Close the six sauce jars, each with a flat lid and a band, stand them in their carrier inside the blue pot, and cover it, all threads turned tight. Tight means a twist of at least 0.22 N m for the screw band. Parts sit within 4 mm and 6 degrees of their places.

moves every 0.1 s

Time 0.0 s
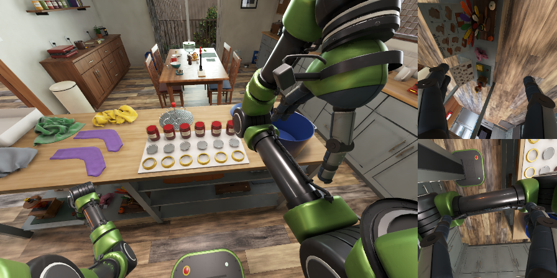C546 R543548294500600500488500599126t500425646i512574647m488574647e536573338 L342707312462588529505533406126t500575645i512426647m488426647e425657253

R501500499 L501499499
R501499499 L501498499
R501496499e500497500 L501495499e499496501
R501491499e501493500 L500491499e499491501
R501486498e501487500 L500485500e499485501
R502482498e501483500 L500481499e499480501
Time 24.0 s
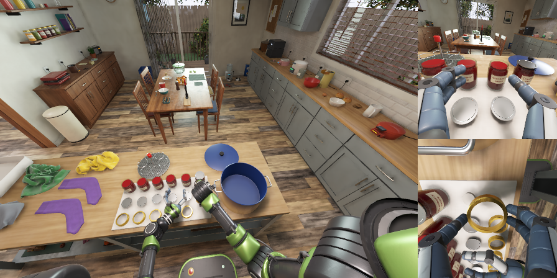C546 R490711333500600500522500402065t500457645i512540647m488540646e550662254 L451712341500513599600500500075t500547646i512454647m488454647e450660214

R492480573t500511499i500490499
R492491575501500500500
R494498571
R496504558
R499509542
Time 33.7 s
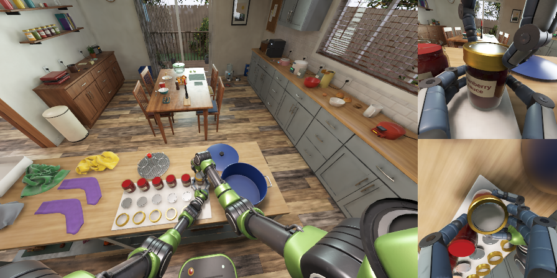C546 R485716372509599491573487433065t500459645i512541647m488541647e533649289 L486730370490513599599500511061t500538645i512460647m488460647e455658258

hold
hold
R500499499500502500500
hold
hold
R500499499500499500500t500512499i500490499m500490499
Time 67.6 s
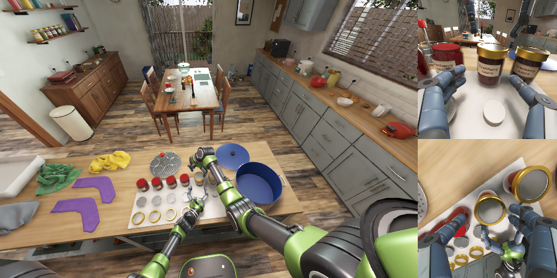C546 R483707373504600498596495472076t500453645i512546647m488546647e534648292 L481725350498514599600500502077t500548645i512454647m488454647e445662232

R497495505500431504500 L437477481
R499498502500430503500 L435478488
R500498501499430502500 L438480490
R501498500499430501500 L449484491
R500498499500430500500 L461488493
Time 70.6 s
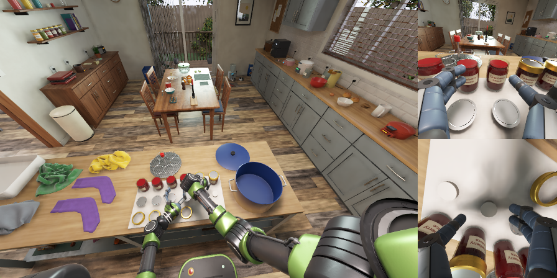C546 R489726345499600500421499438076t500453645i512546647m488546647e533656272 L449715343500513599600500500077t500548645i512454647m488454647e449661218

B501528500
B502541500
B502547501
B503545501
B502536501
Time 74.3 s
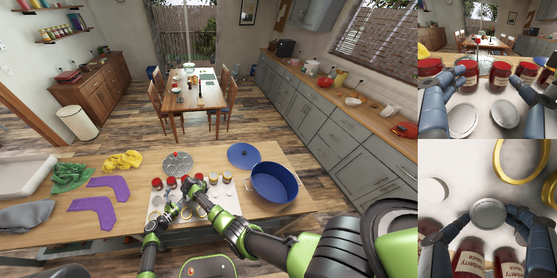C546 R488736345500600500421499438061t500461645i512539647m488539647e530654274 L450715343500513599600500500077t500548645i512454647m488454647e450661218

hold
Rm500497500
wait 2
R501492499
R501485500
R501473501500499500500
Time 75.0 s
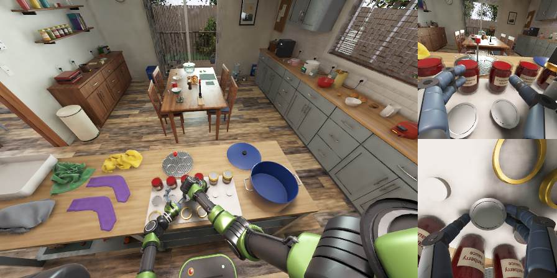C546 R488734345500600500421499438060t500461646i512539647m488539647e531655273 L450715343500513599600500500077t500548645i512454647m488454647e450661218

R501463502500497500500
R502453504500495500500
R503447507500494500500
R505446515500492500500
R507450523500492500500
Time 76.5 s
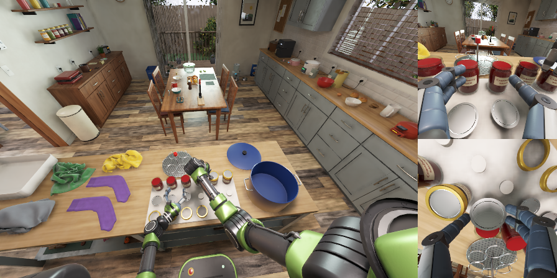C546 R492711362499600499433499425060t500461646i512539647m488539647e532653279 L450715343500513599600500500077t500548645i512454647m488454647e450661218

hold
hold
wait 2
R493500508
R486500517
R479500524
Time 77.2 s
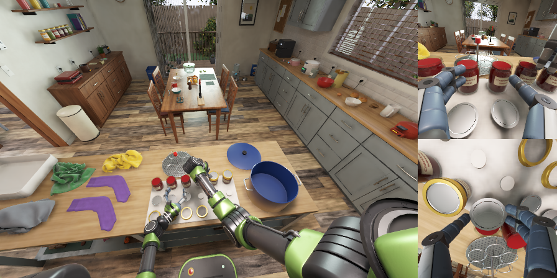C546 R490712364499600499433499425060t500461646i512539647m488539647e530651282 L450715343500513599600500500077t500548645i512454647m488454647e450661218

R478501525
R484503518
R491504509
R498505502
R500504499
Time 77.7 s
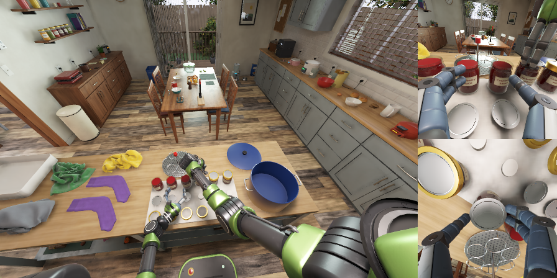C546 R484713370500600499433499425060t500461646i512539647m488539647e524646289 L450715343500513599600500500077t500548645i512454647m488454647e450660217

hold
R501502499
hold
hold
R501500499
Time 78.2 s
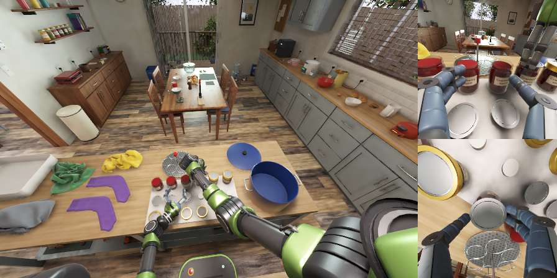C546 R484714370500600499433499425060t500461646i512539647m488539647e524646289 L450715343500513599600500500077t500548645i512454647m488454647e450661218

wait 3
Rt500503500i500498500m500498500
R500498499t500501500i500499500m500499500
R500496499t500499500i500501500m500501500
R501493499t500498500i500502500m500502500
R501488499t500496500i500504500m500504500
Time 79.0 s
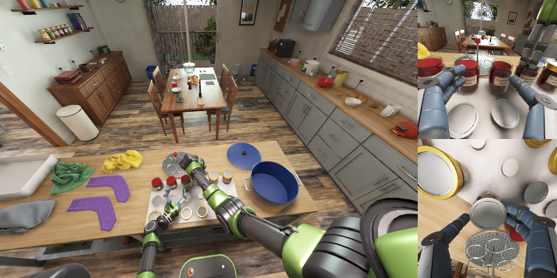C546 R484714370499600499433499425063t500460646i512540647m488540647e524646289 L450715343500513599600500500077t500548645i512454647m488454647e450661218

R501483498500499500500t500495500i500505500m500505500
R502481491500495500500t500491500i500508500m500508500
R503482481500488500500
R506487462500481500500
R508492444500474500500
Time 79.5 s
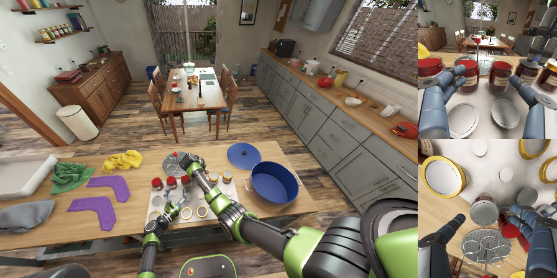C546 R485708367499600499439499421079t500451646i512548647m488547647e528650283 L450715343500513599600500500077t500548645i512454647m488454647e450660217

R510496428501469500500
R511500421501466500500
R511510420501464500500
R511522424500463500500
R509539437500464500500
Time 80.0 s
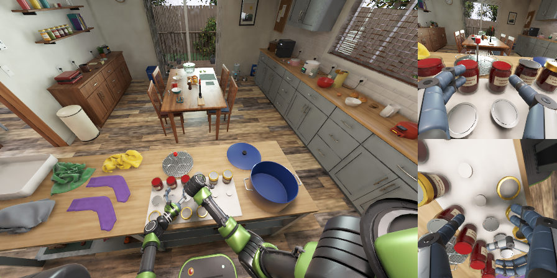C546 R488708339500600501480501402081t500450646i512549647m488548647e546661257 L450715344500513599600500500077t500548645i512454647m488454647e450661218

R507549452500467500500
R505549467500474500500
R503540477500481501500
R502526487500489501500
R501514493
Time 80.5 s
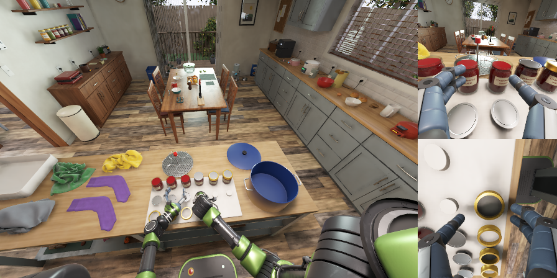C546 R491725322500600501520501402081t500450646i512549647m488548647e557662245 L450715344500513599600500500077t500548645i512454647m488454647e449661218

R501506497500498500500
hold
hold
hold
R500509500499500500500
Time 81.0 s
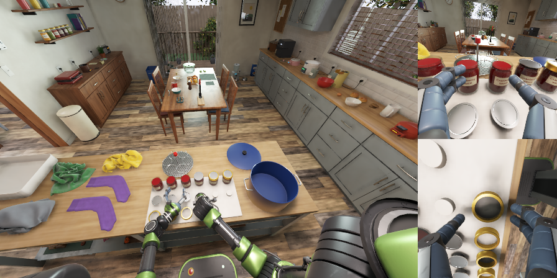C546 R491728321500600501523501403081t500450646i512549647m488548647e557662245 L450715344500513599600500500077t500548645i512454647m488454647e450661218

R499518500
R499524500
R499523499
R500516499
hold
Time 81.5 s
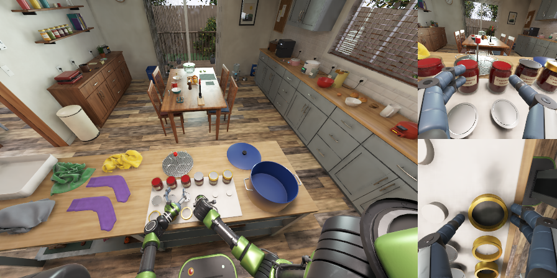C546 R490736321500600499523499403081t500450646i512549647m488548647e556662246 L450715344500513599600500500077t500548645i512454647m488454647e450661218

hold
hold
hold
Rt500507500i500492500m500492500
Rt500502500i500498500m500498500
Rt500512499i500491500m500491500
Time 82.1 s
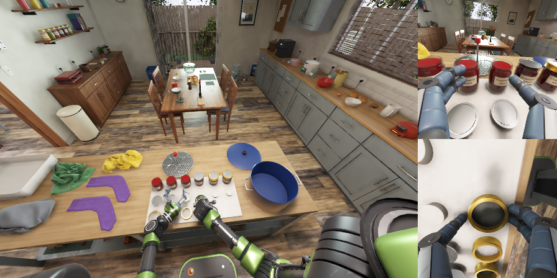C546 R490737321500600500523500403073t500454646i512545647m488544647e556662247 L450715344500513599600500500077t500548645i512454647m488454647e450661218

Rt500504500i500495500m500496500
Rt500504500m500496500
Rt500507499i500494499m500495499
Rt500519496i500486498m500487498
Rt500529492i500478496m500479496
R500494499t500525494i500481497m500481497
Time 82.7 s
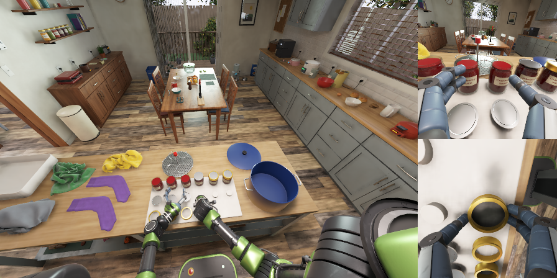C546 R490737321500600500523500403064t500460645i512542647m488541647e556662247 L450715344500513599600500500077t500548645i512454647m488454647e450661218

R500485500t500519497i500484498m500484498
R499471503t500514499i500487499m500488499
R499456510t500511499i500489499m500490499
R498443518t500510499i500491499m500491499
R497434527m500492499
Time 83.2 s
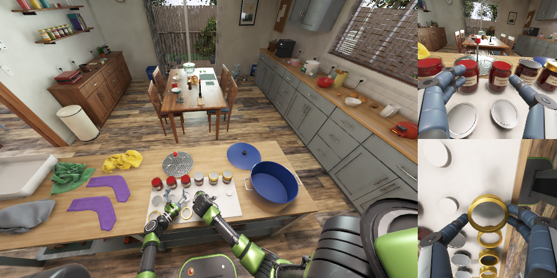C546 R490724324500600500523500403065t500460645i512542647m488541647e555662247 L450715344500513599600500500077t500548645i512454647m488454647e450661218

R495437539
R494449553i500490499
R492466566
R491481575
R491492576
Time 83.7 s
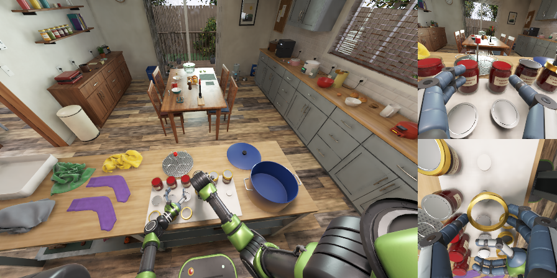C546 R487706343500600499523500403064t500460645i512542647m488540646e544660262 L450715344500513599600500500077t500548645i512454647m488454647e450661218

R493499572
R495504560t500510499i500491499m500494500
R498509544t500509499
R499511527m500495500
R500510512
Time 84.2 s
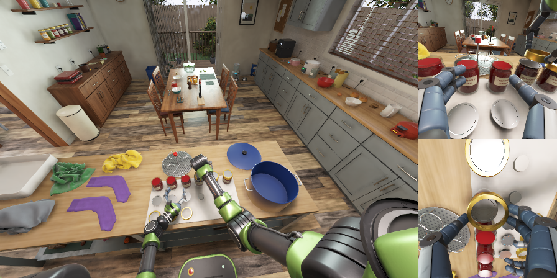C546 R485708369500600499523499403064t500460645i512542646m488540647e535653279 L450715343500513599600500500077t500548645i512454647m488454647e450661217

R499506503
R498504500
R498502499501500500500
hold
hold
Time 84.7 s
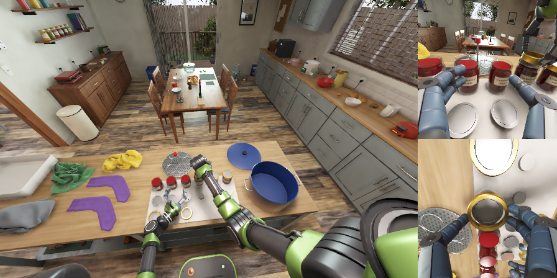C546 R484710371500600500523500403064t500460645i512542646m488540647e534653281 L450715343500513599600500500077t500548645i512454647m488454647e450661218

hold
hold
R498499499499500499500 L511502500
R495499499498500498500 L523506502500499500500
R495500500 L542512505500498500500
R497502500 L556517507500497500500
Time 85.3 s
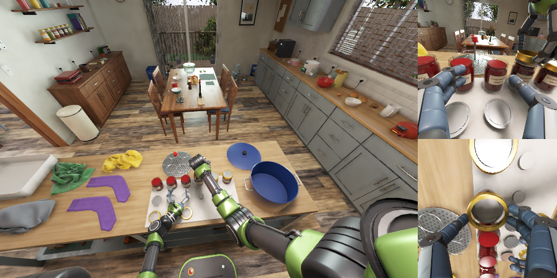C546 R482710371502600498523498403064t500460645i512542646m488540647e533652282 L456717344499513599600500501077t500548645i512454647m488454647e448661218

R499504500 L568521508500496500500
R500506499 L572523510500496500500
R501507499 L566525520499495500500
R502508499 L554524533499493501500
R501508499 L532519544499492501500
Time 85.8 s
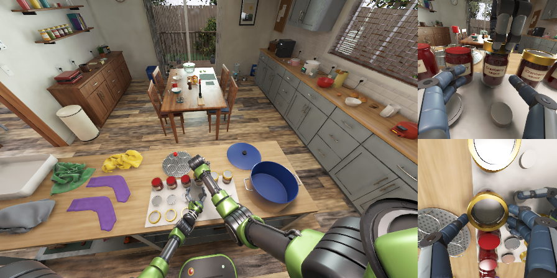C546 R482712371502600498523498403064t500460645i512542646m488540647e532652282 L481726352491512599600500509077t500548645i512454647m488454647e446662234

R501507499500501500500 L513513548499492500500
R500504499500506500500 L500507542499494500500
R500502499500513500500 L495503533499496500500
R500500499500523500500 L495501520
R501500499500531500500
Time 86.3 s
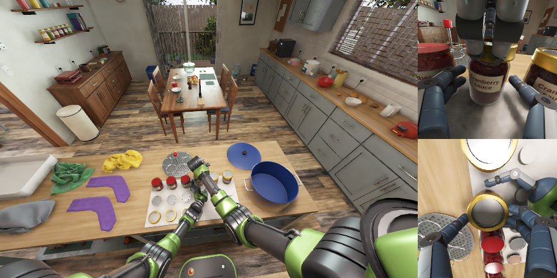C546 R482714371502600498514498401064t500460645i512542646m488540647e531651282 L484730367484513598599500516076t500548645i512454647m488454647e454659255

R501500500500539500500 L499499503
R501500501500544500500 L500499500
R501500501500543500500 Li500499499
R501500501500538500500
R501500500500529500500t500508500 Li500498499
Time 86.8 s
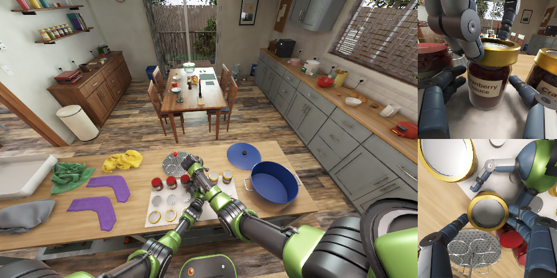C546 R482714371500600497456497410064t500460645i512542646m488540647e525647287 L483730369483513598599500517076t500548645i512455646m488454647e455658256

R501500500500521500500
R501500499500512499500 Li500498500
hold
R500500499500502500500
Li500498500
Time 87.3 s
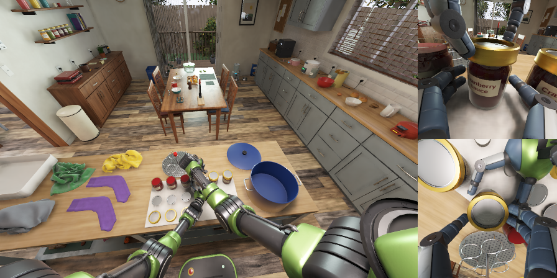C546 R483714371500600498440498420064t500460645i512542646m488540647e523645290 L483730369483513598599500517076t500548645i512454646m488454647e455659256

hold
hold
R500500499500498500500t500505500i500495500m500497500 Lt500492500i500509500m500507499
R500500499500497500500t500499500i500499500m500499500 Lt500488500i500512500m500511499
R500500499500496500500t500498500i500502500m500502500 Lt500488500i500512500m500512500
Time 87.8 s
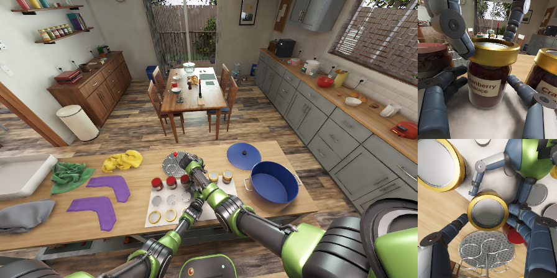C546 R482714371500600498440498420065t500459645i512543646m488541647e523645290 L483730369483513598599500517066t500542646i512459646m488459646e455659256

R501500499499495500500t500497500i500503500m500503500 Lt500499500i500501500m500500501
R501500499499490501500t500496500i500504500m500504500 Lt500489498i500508499m500507499
R501500499499484502500m500504500 Lt500477495i500517497m500517497
R502500498498475503500t500496500i500501500 Lt500469491i500524495m500523495
R502499498497466503500t500498500 Lt500470492
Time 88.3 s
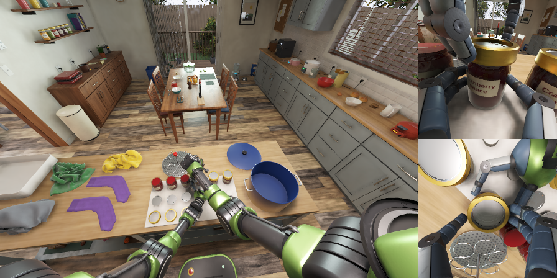C546 R483715371499600496455496411074t500454645i512547646m488545647e525647288 L483730368483513598599500517063t500540645i512460646m488460647e455659256

R502499498496457502500 Lt500470492i500526495m500525495
R501500498496452501500
R501500499496453501500
R501500499497459500500
R501499500498469500500
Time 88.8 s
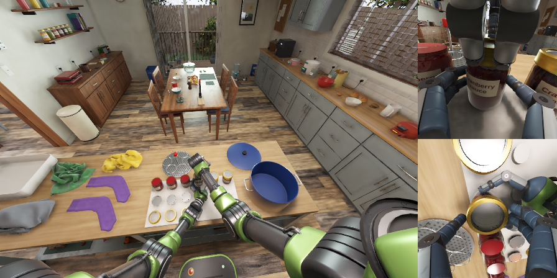C546 R483715371502599490515489402075t500453645i512547646m488546647e530649286 L483730369483514598599500517062t500539645i512460646m488460647e455659256

R501499499498478500500
R501499499499487500500
hold
hold
hold
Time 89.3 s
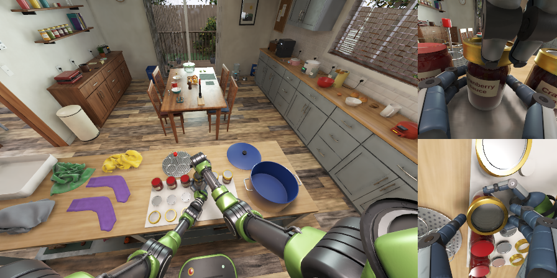C546 R483715371504599489534488407075t500453645i512547646m488546647e531649286 L483730369483514598599500517062t500539645i512460646m488460647e455658256

hold
hold
hold
L500499498
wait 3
Rt500505500i500495500m500495500
hold
Rt500505500i500495500m500495500
Rt500501500i500499500m500499500
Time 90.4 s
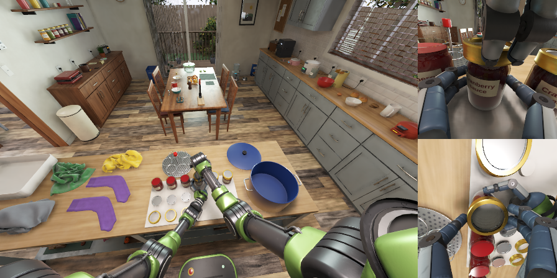C546 R483715371504599489534488407069t500457645i512543646m488543647e531649286 L483730368483514598599500517062t500539645i512460646m488460647e455659256

Rt500511499i500492500m500491500
Rt500523496i500484498m500482498
Rt500531492i500477496m500476495
Rt500526494i500481497m500478496
R500499499500504500500t500524495i500482497m500480497
R500499499500512500500t500520497i500485498m500483498
R501499498500524500500t500517497i500487498m500485498
R501499498500537500500t500515498i500489499m500486499
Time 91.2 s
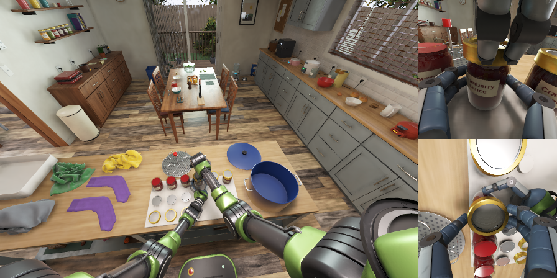C546 R483715371504599488527488405064t500460645i512540646m488542647e531649286 L483730368483514598599500517062t500539645i512460646m488460647e454659256

R500499498500550500500t500514498
R500500498500562500500i500490499m500487499
R500500498500570500500
R500500498500574499500
R500500499500575499500
